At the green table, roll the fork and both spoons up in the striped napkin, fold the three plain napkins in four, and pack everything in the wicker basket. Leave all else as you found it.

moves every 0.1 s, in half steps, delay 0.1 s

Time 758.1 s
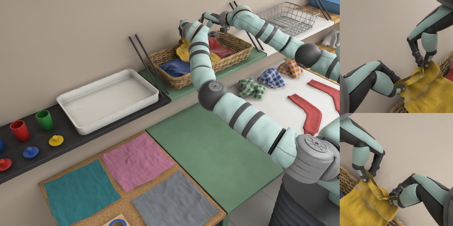C542 R525645546449583523442447562000t511531605i519541605m502540605e624651493 L508645534492584554538553424000t513472605i518461604m502462605e526639420

R520500481485500487500 L519502483483500493500
R520504481486500485500 L519504483483500493500
R520506481487500486500 L517504482482500492500
R520508481486500488500 L516506484482500492500
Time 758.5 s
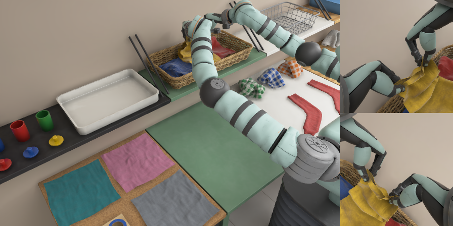C542 R529647542458590514437460567000t511531605i519541605m502540605e623649493 L512647530498590543541540418000t513472605i518461604m502462605e527637421

R520508481486500488500 L518508485483500493500
R520508481485500487500t504523491 L518510485483500493500
R517510482485500487500 L516510484483500490500
R517512482487500486500 L516510484483500490500
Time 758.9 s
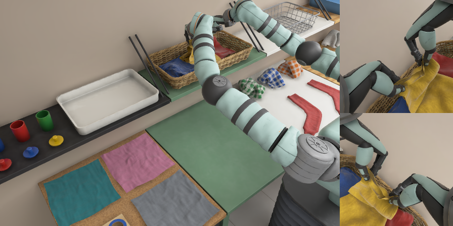C542 R532649539466594505434472570000t511531605i519541605m502541605e623648493 L515649528503595532543528414000t513472605i518461604m502462605e529636422

R517514482487500486500t504523491 L516512484482500492500
R517514482486500488500 L513514485483500493500
R516514484488500489500 L514514487485500494500
R512514486490500490500 L511512488487500495500
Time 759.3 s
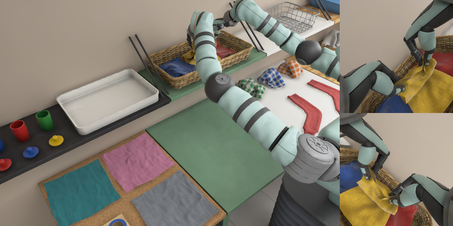C542 R535653535475597496432486572000t511532605i519541605m502541605e622646491 L518653524509598520544514411000t513472605i518461604m502462605e531636424

R510508490492500493500 L508508491490500497500
R509502492496500495500m502493497 L507504492493500496500
R507500495 L505500496
R505498496498500499500
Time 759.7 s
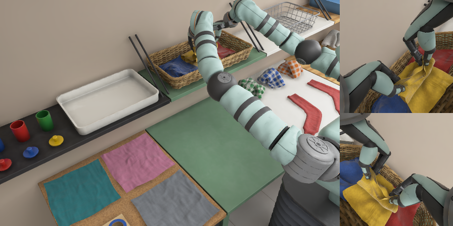C542 R536655534481598491431493572000t511532605i519541605m504541606e621645490 L519655523513598513544506411000t513472605i518461604m502462605e533636426

R505498496
hold
L505498496
R507500495498500499500 L507500492498500499500
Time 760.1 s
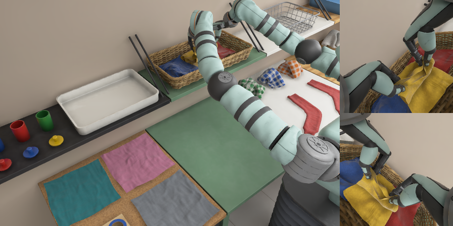C542 R536655534481598490431494573000t511532605i519541605m504541606e621645490 L519655523513598513544506411000t513472605i518461604m502462605e533636426

R510504490496500495500 L508504491495500497500
R513510485492500493500 L511510485490500497500
R515516481490500490500 L515514481485500494500
R515520481488500489500 L515518481483500493500
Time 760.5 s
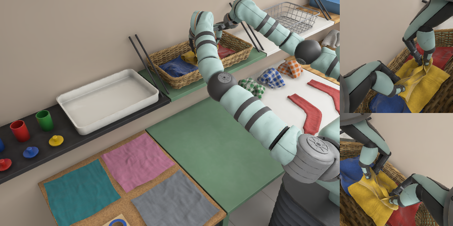C542 R538658532485598486431500573000t511532605i519541605m504541606e621645490 L520658521515599508544500410000t513472605i518461604m502462605e533636426

R516522479486500488500 L514520483483500493500
R518524480486500488500 L514524483486500492500
R517524482490500490500 L514524483488500493500
R515520486492500493500 L511520485489500496500
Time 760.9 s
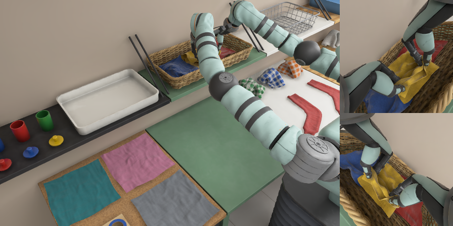C542 R541664528494597476432514572000t512532605i519541605m504541606e620647489 L524664517522598496544486411000t513472605i518461604m502462605e534638427

R511512488494500494500 L508514491492500498500
R509506492 L507506495497500498500
hold
hold
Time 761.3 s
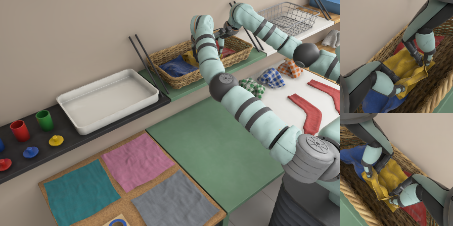C542 R542666527497596473432518572000t512532605i519541605m504541606e620648489 L524666517523597492544482412000t513472605i518461604m502462605e535638428

hold
R505500496502500504500 L503500495505500503500e490496490
R507504495508500507500e518534522 L505504491509500505500e476502477
R508506493510500510500 L504506489512500507500
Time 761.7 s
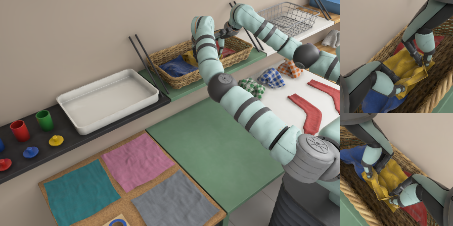C542 R542667527494597476432514572000t512532605i519541605m504541606e622652492 L525667516521598495544486411000t513472605i518461604m502462605e532638425

R509508492512500511500 L506508490515500506500
R507506492510500510500 L507506492513500505500
R506506494507500508500 L507504492511500504500
R505502496504500505500
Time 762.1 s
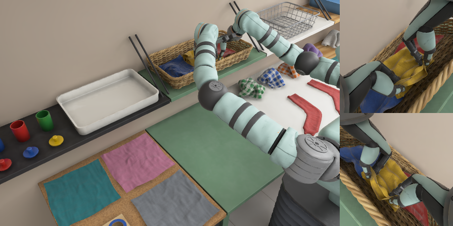C542 R543669526487598483432503573000t511532605i519541605m504541606e626662496 L525669515517598505545497411000t513472605i518461604m502462605e525640419

hold
hold
hold
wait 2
R501496498 L501498498
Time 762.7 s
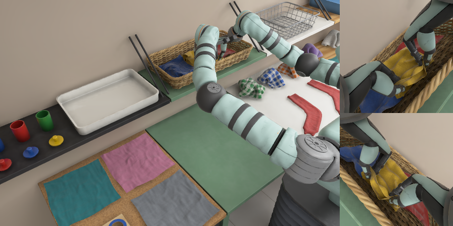C542 R543669526486598484432502573000t511532605i519541605m504541606e627663496 L525669515517598506545497411000t513472605i518461604m502462605e524640418

hold
hold
hold
R505496496t503520492i497489495m500495496 L505496496502500501500t501481493i498510495m502504497
R506496494502500501500t502508496i499500499m499503498 L506494494t500491497i500499499m501496499
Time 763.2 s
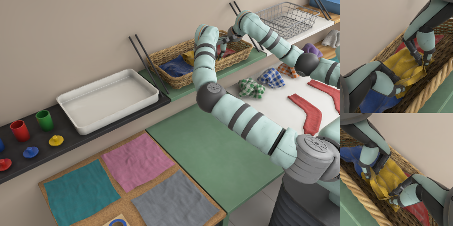C542 R543669526486598484432502573000t512532605i519541605m504541606e626662496 L525669515517598506545498411000t513472605i518461604m502462605e524640418

R507496492t501494499i498512500m499513500 L507494492502500501500t499502499i500486501m501484500
R509494492502500501500t501489500i497515500m499514500 L508494491502500501500t499507500i500482502m500480501
R509494492t501486500i498516499m500514500 L507496492t499510501i499482501m500484500
Rt500492500i499509500m500507500 L504496493502500501500t500507501i499491500m500493500
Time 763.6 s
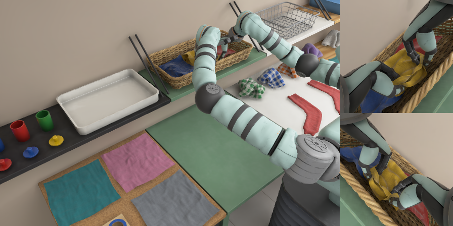C542 R543668525486598485432501573010t512529604i519549605m503552605e627664496 L526669514516598507545499410011t513473604i519451605m503449606e523640417

R505498496t500497500m500502500 Lt500503500i499497499m500499499
Ri500500501
hold
R504496498501498503500i500499500
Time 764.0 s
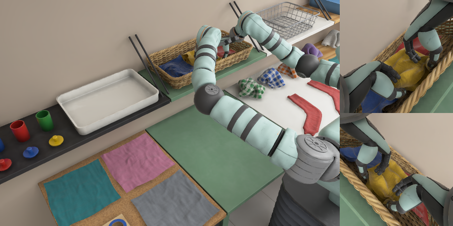C542 R544669524486598485432501573025t513521604i518558605m503558605e627664496 L526668513516598508545500410025t513479604i518442605m503442605e523640416

L504496498
R503496499500500500500
hold
R502496497
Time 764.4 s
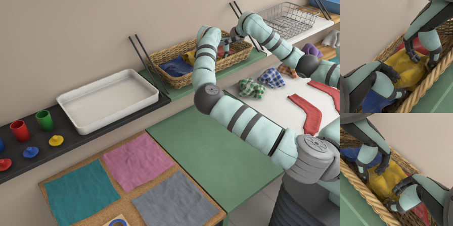C542 R544668524485598485431500572024t513521604i518557605m503558605e628665496 L526668513516598508545500410025t513479604i518442605m503442605e523640416

hold
hold
R504490498 L503490499
R504480498 L503480499
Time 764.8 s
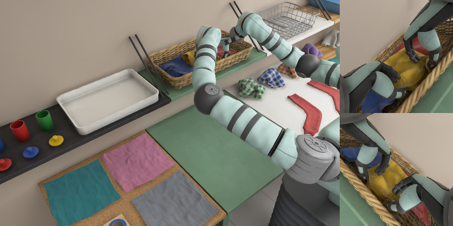C542 R544668524485598485431500572024t513521604i518557605m503558605e628664496 L526668513516598508545500410025t513479604i518442605m503442605e523640416

R503468499 L504468498
R503458499 L503458499
R500454500502500501500 L499454502
R498456503503500502500 L498454503502500501500
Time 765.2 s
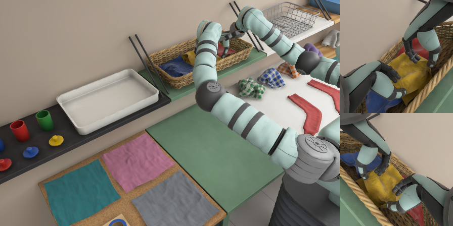C542 R544662524485598485431500572024t513521604i518557605m503558605e626660496 L526662514516598508545500410025t513479604i518442605m503442605e524637417

R495456509502500504500 L495456509503500502500
R495458513502500504500 L493460512505500503500
R496468511 L494468510
R496480507 L496478507
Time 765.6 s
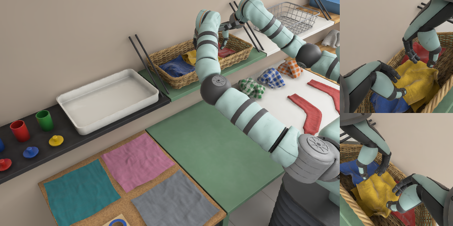C542 R542653527483598487431498572024t513521604i518557605m503558605e624649493 L524653516514598510544503410025t513479604i518442605m503442605e529633420

R499488502502500501500
hold
L501496498
hold
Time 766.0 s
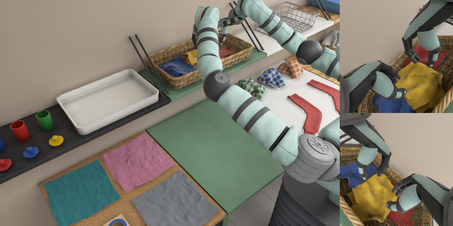C542 R541651528483598488431497572024t513521604i518557605m503558605e624647493 L524651517514598510544503410025t513479604i518442605m503442605e530632421

hold
R513494494t500497500i500503500m500503500 L504496493t500503500i500497500m500497500
R521492487502498501500t500492500i500509500m500508500 L503496488501502503500t500509500i500491500m500491500
R539488476502494501500t500487500i500514500m500514500 L501494478501504503500t500514500i500486500m500486500
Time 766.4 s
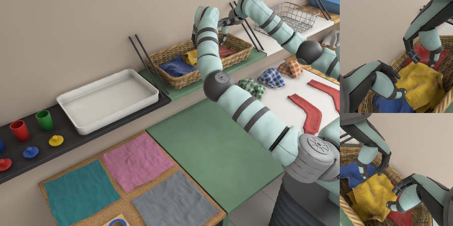C542 R542650528483598488431497572027t513519604i518559605m503559605e625650494 L523651517514598510544503410028t513481604i518440605m503441605e529632420

R556484468501492503500t500483500i500517500m500517500 L500490468501506503500t500517500i500483500m500483500
R568484463501490503500t500485500i500514500m500514500 L500490461501506503500t500515500i500486500m500485500
R574486460502488501500m500509500 L499490458501506503500t500510500
R579490460500486500500 L497490457501508503500
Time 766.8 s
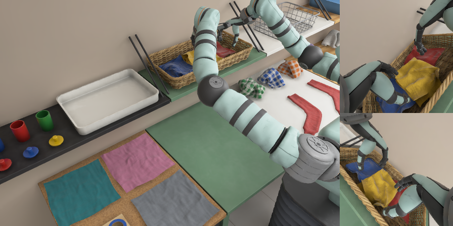C542 R552648522481598489427494568060t513504605i518576606m503576605e630657499 L523650511512599510541505409061t512497604i518423605m503424605e524632415

R579496463498484499500 L497490457500508504500
R579504463499480497500 L497490457500508504500
R584510463498476496500 L497492457501508503500
R586518464498474496500 L496492459501508503500
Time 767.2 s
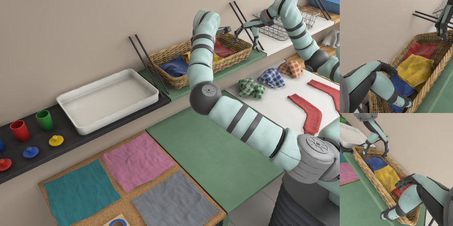C542 R569648514482598488420493559068t513499605i518579605m503580605e641665505 L522648502510599511535507407070t512502604i518420605m503419605e518632406

R583526465498474496500e567532520 L496492459500508504500
R578530469496474495500e560536512 L497494457500506504500
R571534474496474495500 L495494456500506504500
R561538478498472496500 L494494458501508503500
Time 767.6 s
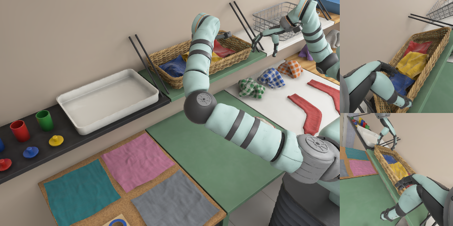C542 R589655506487598484409495541068t513499605i518579605m503580605e660673510 L521647492507599511529509405070t512502604i518420605m503419605e513632395

R554544483498472496500 L494498458499510502500
R548554489498470496500e532558488 L494498458501510503500
R545564489498470496500 L494496458501508503500e490500464
R541572489499470497500e542562480 L493496457502508501500e492500461
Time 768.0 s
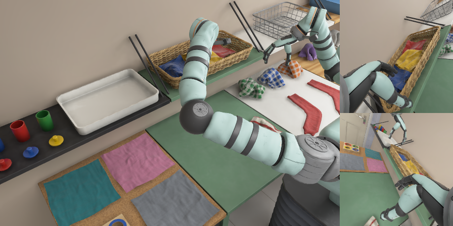C542 R600666502493598481402497520068t513499605i518579605m503580605e669686508 L519647482505599511523510403070t512502604i518420605m503419605e510633386

R540578491499470497500e543562474 L494496458502510501500
R537584491499470497500e530570464 L494496458501510503500
R531586495499470497500 L494496458501510503500
R523586497498470496500e523554465 L493498457502508501500
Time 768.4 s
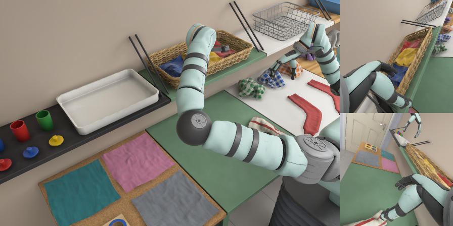C542 R608682501498598480400498501068t513499605i518579605m503580605e675697503 L518647475504599512516511402070t512502604i518420605m503419605e509634379

R516584500499470497500 L492498458502508501500
R511582502501472498500 L492498458502510504500
R507580504501474498500e508534470 L494498458502510504500
R507578504501474498500e505530471 L493498457501510503500
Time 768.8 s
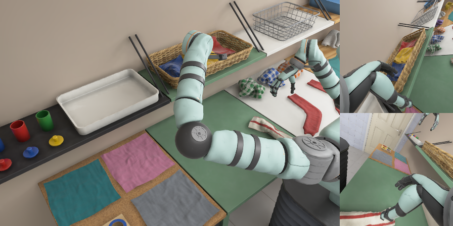C542 R612704501505598479403500476068t513499605i518579605m503580605e680711493 L515647464503599514508514401070t512502604i518420605m503419605e508635366

R507580504500474500500 L493498457502510501500
R507580504500474500500e500526472 L493498457502508501500
R507580504503474499500 L492498458501508503500
R505582503503474499500 L493500459501510503500
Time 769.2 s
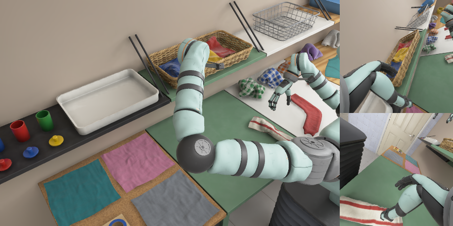C542 R613720502509598480409500459068t513499605i518579605m503580605e680716488 L514647456502599516502515401070t512502604i518420605m503419605e509635359

R502582504502476501500e489518480 L493500459501510503500
R502574501500478500500e489514482 L491500463502508501500
R503562499500480500500e482514483 L496498467502506501500
R503542499502486501500 L498498476501504503500
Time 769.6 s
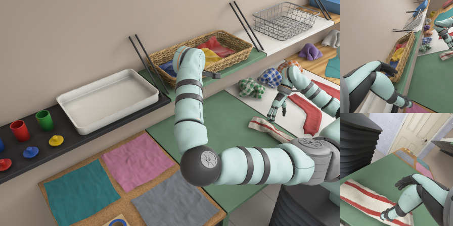C542 R614740503513598482419500441068t513499605i518579605m503580605e677721482 L511648447502599517494517402070t512502604i518420605m503419605e512635348

R502524501502492501500 L499498486500504500500
R502510501 L501498494500502500500
hold
hold
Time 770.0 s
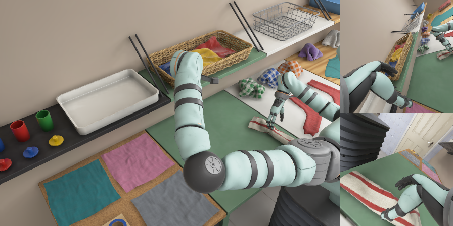C542 R614746503513598483423500437068t513499605i518579605m503580605e676722481 L511648444501598517492517402070t512502604i518420605m503419605e512635346

L503496499
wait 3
R500498500
hold
R502496501
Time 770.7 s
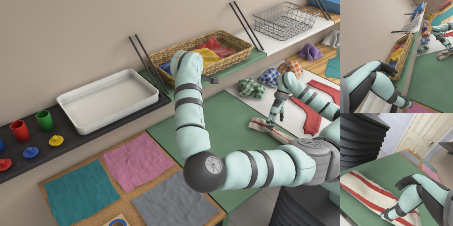C542 R614746503513598483423500437068t513499605i518579605m503580605e676722481 L511648444501599517492517402070t512502604i518420605m503419605e512635346

hold
hold
R501506498t500495500i500505500m500505500
R502516497500498500500
R502526497e500502496
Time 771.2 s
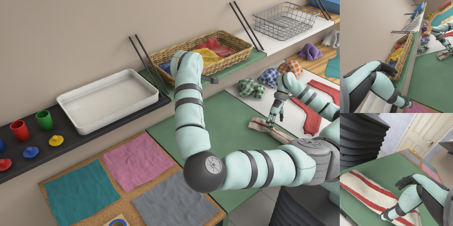C542 R614747503513598483423500436074t512496605i518583606m503582606e676722480 L511648444501599517492517402070t512502604i518420605m503419605e512635346

R501534498503498499500
R501536498
R501534498500498500500
R501528498
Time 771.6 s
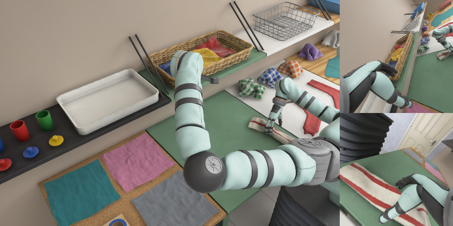C542 R613755503514598484424501435078t512494605i518584605m503584605e675723478 L511648444501599517492517402070t512502604i518420605m503419605e512635346

R501518498
R503508499
hold
hold
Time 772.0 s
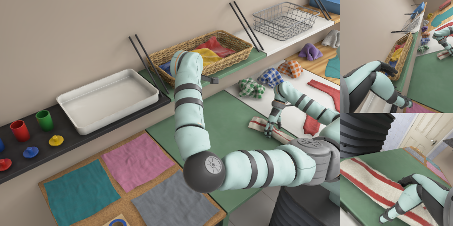C542 R613759503514598484424500435078t512494605i518584605m503584605e674724476 L511648444501598517492517402070t512502604i518420605m503419605e512635346

hold
Rt500505500i500495500m500496500
hold
Rt500504500i500496500m500496500
Rt500504500i500496500m500495500
Rt500504500i500496500m500495500
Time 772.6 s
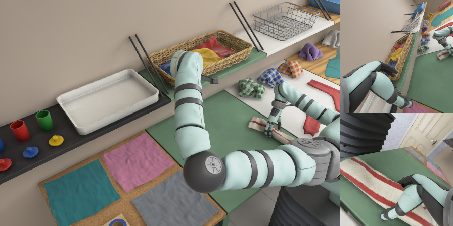C542 R613759503514598484424500435068t513499605i518579606m503580605e674724476 L511648444501599517492517402070t512502604i518420605m503419605e512635346

Rt500504500i500496500m500495500
Rt500504500i500496500m500495500
Rt500504500i500496500m500495500
Rt500504500i500496500m500495500
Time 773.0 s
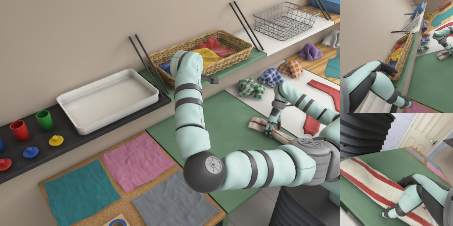C542 R613759503514598484424500435059t513503605i518575606m503575605e674724476 L511648444501599517492517402070t512502604i518420605m503419605e512635346

Rt500504500i500496500m500495500
Rt500504500i500496500m500495500
Rt500504500i500495500m500495500
Rt500504500i500495500m500495500
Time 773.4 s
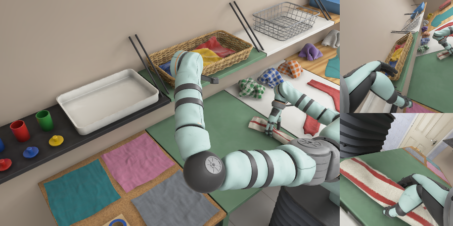C542 R613759503514598484424500435048t513508605i518569606m503568606e674724476 L511648444501599517492517402070t512502604i518420605m503419605e512635346

Rt500504500i500495500m500495500
Rt500504500i500495500m500494500
Rt500504500i500494500m500494500
Rt500504500i500494500m500494500
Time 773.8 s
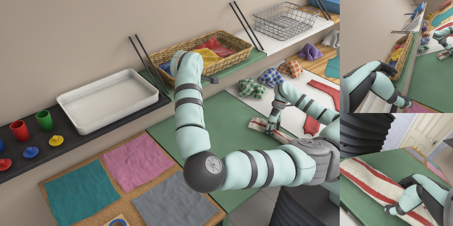C542 R613759503514598484424501435037t513513605i518563606m503561606e674724476 L511648444501599517492517402070t512502604i518420605m503419605e512635346

Rt500505500i500494500m500494500
Rt500505500i500494500m500494500
Rt500505500i500494500m500494500
Rt500506500i500493500m500494500
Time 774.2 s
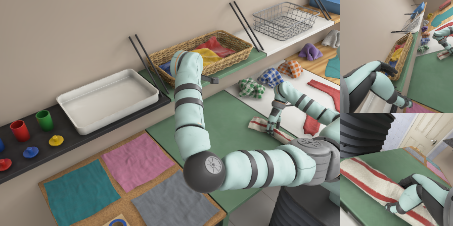C542 R613759503514598484424501435027t513516605i518557606m503554606e674724476 L511648444501599517492517402070t512502604i518420605m503419605e512635346

Rt500507499i500493499m500494499
Rt500507499i500492499m500494499
Rt500507500i500492500m500494500
Rt500506500i500494500
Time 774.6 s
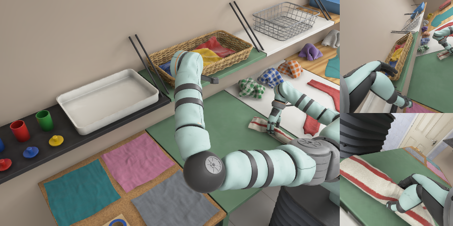C542 R614759503514598484424501435016t513521605i518551606m503548605e674724476 L511648444501599517492517402070t512502604i518420605m503419605e512635346

Rt500506500i500492499m500495500
Rt500508499i500491498m500494500
Rt500509499m500494499
Rt500507499i500495498
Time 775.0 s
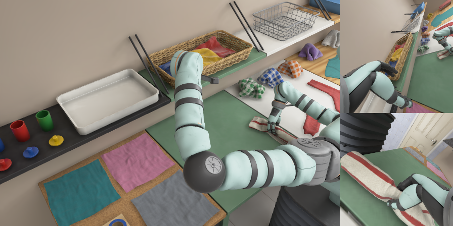C542 R614759503514598484424501435006t512524605i518543606m503543606e674724476 L511648444501599517492517402070t512502604i518420605m503419605e512635346

Rt501512497i499495498
Rt502519495i499491497m501494497
Rt502523492i498489495m501492496
hold
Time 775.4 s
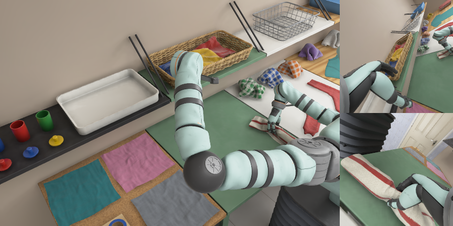C542 R613759503514598484424501435004t513524606i518541605m503542606e674724476 L511648444501598517492517402070t512502604i518420605m503419605e512635346

Rt502523492i497489495m501492496
Ri496491496
hold
hold
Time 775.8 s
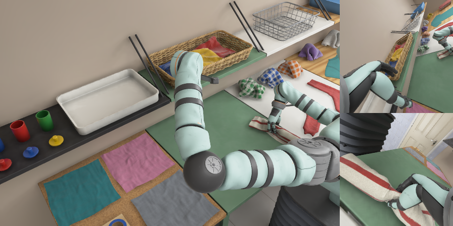C542 R613759503514598484424500435003t511524606i516538604m504540606e674725476 L511648444501599517492517402070t512502604i518420605m503419605e512635346

hold
Rt502519494i502493497m500495497
hold
hold
